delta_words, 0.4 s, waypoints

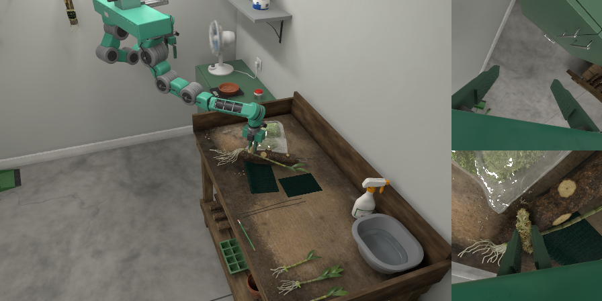R 148 1136 1401, 0 100 0, 86 0 -51, 18. L -399 1030 2400, 0 100 0, 61 0 -79, 104. Base. Camera 2047, 0 63 78, 100 0 0

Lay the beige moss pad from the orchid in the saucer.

R left 1 up 43 away 12 close 1 L right 0
